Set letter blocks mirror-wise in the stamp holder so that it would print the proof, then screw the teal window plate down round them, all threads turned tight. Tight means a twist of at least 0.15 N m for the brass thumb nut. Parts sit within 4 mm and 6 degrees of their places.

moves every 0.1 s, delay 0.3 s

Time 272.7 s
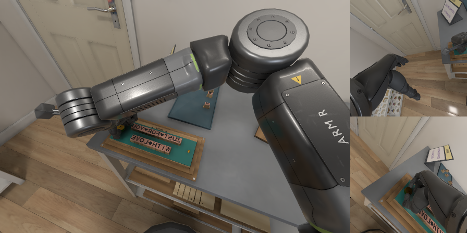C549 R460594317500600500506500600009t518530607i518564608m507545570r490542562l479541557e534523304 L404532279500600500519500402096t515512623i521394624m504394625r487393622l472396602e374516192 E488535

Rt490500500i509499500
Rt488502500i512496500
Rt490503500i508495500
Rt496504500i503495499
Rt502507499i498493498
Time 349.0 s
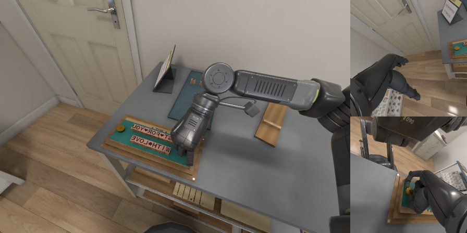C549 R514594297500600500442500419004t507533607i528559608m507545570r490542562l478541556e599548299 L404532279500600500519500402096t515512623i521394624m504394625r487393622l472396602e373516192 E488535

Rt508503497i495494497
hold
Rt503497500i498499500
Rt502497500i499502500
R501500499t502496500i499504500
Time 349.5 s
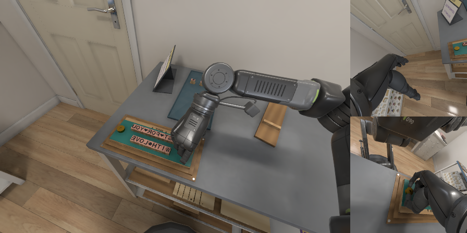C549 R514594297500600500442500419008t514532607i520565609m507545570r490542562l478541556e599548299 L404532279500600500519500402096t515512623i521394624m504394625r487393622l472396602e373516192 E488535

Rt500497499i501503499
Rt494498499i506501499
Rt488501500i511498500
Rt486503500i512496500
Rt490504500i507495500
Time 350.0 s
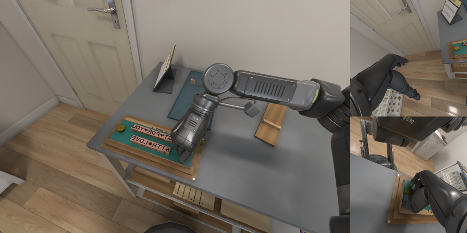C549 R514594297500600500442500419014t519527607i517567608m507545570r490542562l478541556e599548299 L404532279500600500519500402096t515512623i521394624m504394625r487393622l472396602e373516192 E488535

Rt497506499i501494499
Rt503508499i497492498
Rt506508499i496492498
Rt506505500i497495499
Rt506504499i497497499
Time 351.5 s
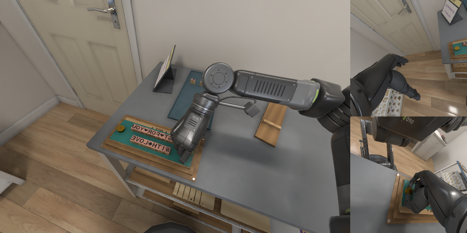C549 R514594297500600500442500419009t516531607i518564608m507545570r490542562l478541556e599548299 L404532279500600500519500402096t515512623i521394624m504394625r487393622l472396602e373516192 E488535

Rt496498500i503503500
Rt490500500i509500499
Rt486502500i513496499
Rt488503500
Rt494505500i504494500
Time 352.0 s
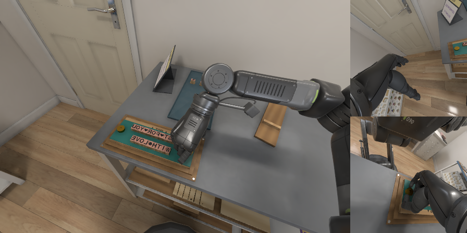C549 R514595297500600500442500419015t518526606i518568608m507545570r490542562l478541556e599548299 L404532279500600500519500402096t515512623i521394624m504394625r487393622l472396602e373516192 E488535

Rt501507499i499493499
Rt505509499i496491499
Rt506506499
Rt506504499i497497499
Ri496497498
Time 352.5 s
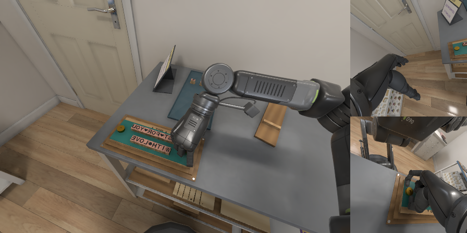C549 R514595297500600500442500419006t504532606i530561607m507545570r490542562l478541556e599548299 L404532279500600500519500402096t515512623i521394624m504394625r487393622l472396602e373516192 E488535

Rt507503498i495498498
Rt508503498i495497498
Rt509502497i495497497
Rt508503497i494495497
Rt508503497
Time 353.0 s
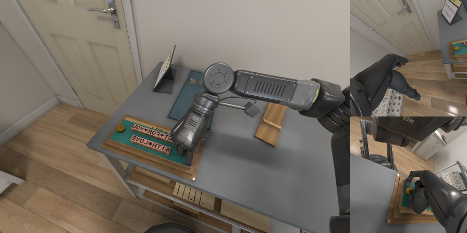C549 R514594297500600500442500419005t507533607i527561608m507545570r490542562l478541556e599548299 L404532279500600500519500402096t515512623i521394624m504394625r487393622l472396602e373516192 E488535

hold
Rt503497499i498499499
Ri499502499
Rt502496500i499504500
Rt498497500i501504500
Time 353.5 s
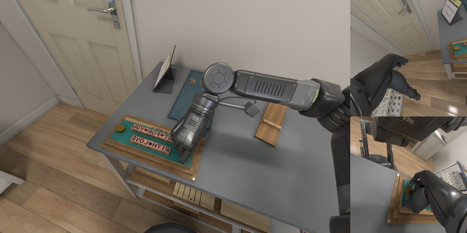C549 R514594297500600500442500419009t517530607i518564609m507545570r490542562l478541556e599548299 L404532279500600500519500402096t515512623i521394624m504394625r487393622l472396602e373516192 E488535

Rt493499500i507501500
Rt487501500i511498500
Rt487503500i512495500
Rt492504500i507495500
Rt499506499i501493499
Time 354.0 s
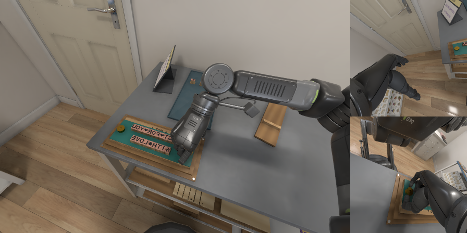C549 R514595297500600500442500419015t516526607i520568608m507545570r490542562l478541556e599548299 L404532279500600500519500402096t515512623i521394624m504394625r487393622l472396602e373516192 E488535

Rt504508499i496492498
Rt505508499i495492498
Rt505505499i496496498
Rt506504499
Rt507503498i496497498
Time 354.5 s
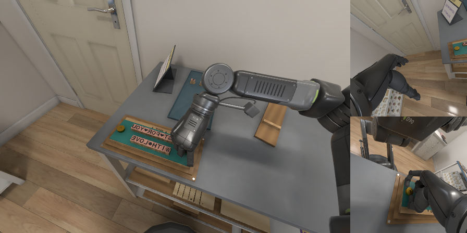C549 R514595297500600500442500419005t505532606i529559607m507545570r490542562l478541556e599548299 L404532279500600500519500402096t515512623i521394624m504394625r487393622l472396602e373516192 E488535

Rt507503498i495497498
Rt508503498i494497498
Rt508503497i494496497
Rt508503497i495495497
Rt507503497
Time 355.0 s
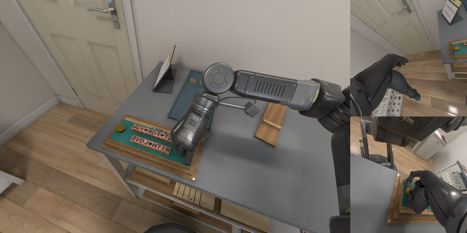C549 R514594297500600500442500419005t508533607i527561608m507545570r490542562l478541556e599548299 L404532279500600500519500402096t515512623i521394624m504394625r487393622l472396602e373516192 E488535

hold
Rt502497499i499501499
Rt501496500i499504500
Rt500496500
Rt495498500i504502500
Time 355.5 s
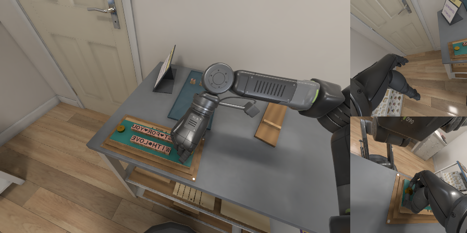C549 R514594297500600500442500419009t518530607i518564608m507545570r490542562l478541556e599548299 L404532279500600500519500402096t515512623i521394624m504394625r487393622l472396602e373516192 E488535

Rt489500500i510499500
Rt486503500i513496500
Rt489504500i509495500
Rt496506499i503494499
Rt503507499i498493498
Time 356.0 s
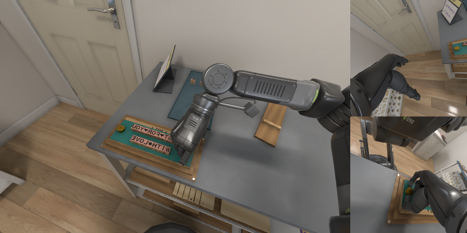C549 R514595297500600500442500419015t513526607i522568608m507545570r490542562l478541556e599548299 L404532279500600500519500402096t515512623i521394624m504394625r487393622l472396602e373516192 E488535

Rt505508499i495492498
Rt506505499
hold
Rt506503499i496497498
Rt507503498i495497498
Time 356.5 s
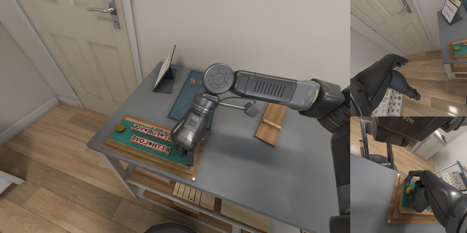C549 R514595297500600500442500419004t505533606i529559607m507545570r490542562l478541556e599548299 L404532279500600500519500402096t515512623i521394624m504394625r487393622l472396602e373516192 E488535

Rt508503498i494497498
Rt508503497i494496497
Rt508503497i495495497
Rt507503497i496494497
Rt506504497
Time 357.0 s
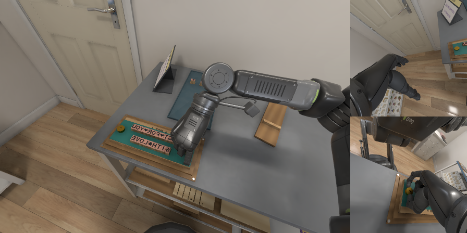C549 R514594297500600500442500419006t510532608i525562609m507545570r490542562l478541556e599548299 L404532279500600500519500402096t515512623i521394624m504394625r487393622l472396602e373516192 E488535

Rt504498499i499500499
Rt502497499i499503499
Rt501496500i499504500
Rt497497500i502503500
Rt491499500i508500500
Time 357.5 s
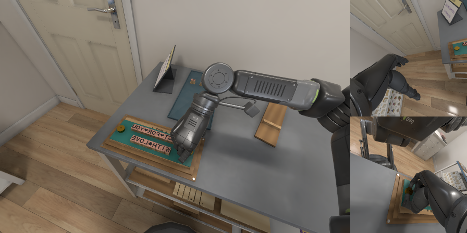C549 R514594297500600500442500419010t518529607i517565609m507545570r490542562l478541556e599548299 L404532279500600500519500402096t515512623i521394624m504394625r487393622l472396602e373516192 E488535

Rt487502500i513497500
Rt487504500i511495500
Rt493505500i505494500
Rt500507500i499493499
Rt505508499i496492498
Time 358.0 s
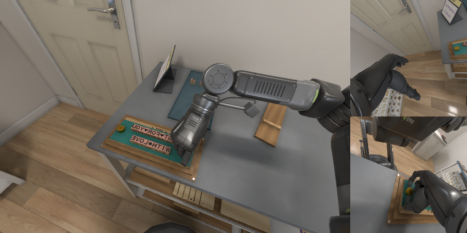C549 R514595297500600500442500419014t510526607i525567608m507545570r490542562l478541556e599548299 L404532279500600500519500402096t515512623i521394624m504394625r487393622l472396602e373516192 E488535

Rt507506499i496494498
hold
Ri496497498
Rt506503498i495497498
Rt508503498i495497498
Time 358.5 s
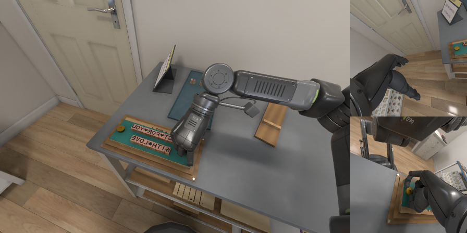C549 R514594297500600500442500419004t506533607i529559608m507545570r490542562l478541556e599548299 L404532279500600500519500402096t515512623i521394624m504394625r487393622l472396602e373516192 E488535

Rt508503497i494496497
Rt508503497i494495497
Rt508503497i495494497
hold
Rt503498499i499499499
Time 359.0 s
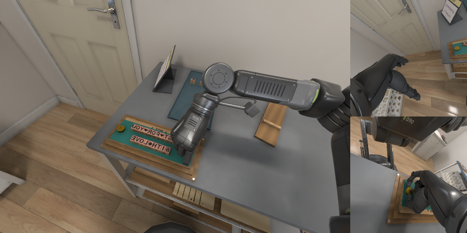C549 R514594297500600500442500419007t511532608i524563609m507545570r490542562l478541556e599548299 L404532279500600500519500402096t515512623i521394624m504394625r487393622l472396602e373516192 E488535

Rt502497499i500501499
Rt501496499i499504499
Rt499497500i500504500
Rt493499500i505502500
Rt488501500i511498500
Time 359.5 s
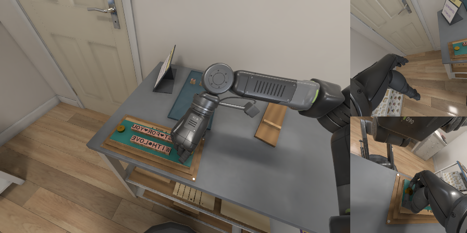C549 R514594297500600500442500419011t519528607i518565609m507545570r490542562l478541556e599548299 L404532279500600500519500402096t515512623i521394624m504394625r487393622l472396602e373516192 E488535

Rt486503500i513495500
Rt491504500i508494500
Rt497506500i501494499
Rt503508499i496493498
Rt505508499i495492498
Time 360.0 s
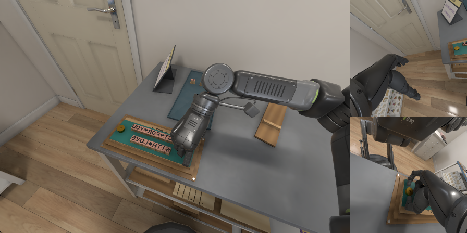C549 R514595297500600500442500419014t510527607i526567608m507545570r490542562l478541556e599548299 L404532279500600500519500402096t515512623i521394624m504394625r487393622l472396602e373516192 E488535

Rt506505499i497495498
Ri497496498
Rt506503498i496497498
Rt507503498i495497498
Rt508503498i494497498
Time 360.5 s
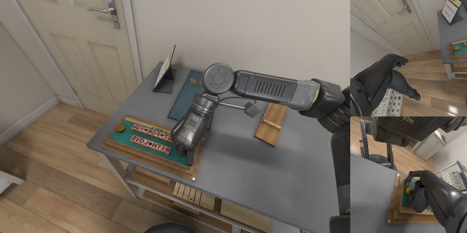C549 R514594297500600500442500419004t505533607i528559608m507545570r490542562l478541556e599548299 L404532279500600500519500402096t515512623i521394624m504394625r487393622l472396602e373516192 E488535

Rt508503497i494496497
Rt508503497i494495497
Rt507504497
hold
Rt501498499i499500499
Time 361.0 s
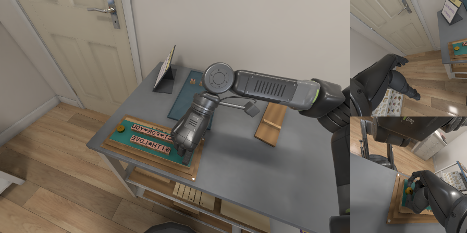C549 R514594297500600500442500419007t512532608i523564609m507545570r490542562l478541556e599548299 L404532279500600500519500402096t515512623i521394624m504394625r487393622l472396602e373516192 E488535

R501500499t501496499i500503499
Rt500496500i500504500
Rt496498500i503503500
Rt490500500i509500500
Rt486502500i512496500
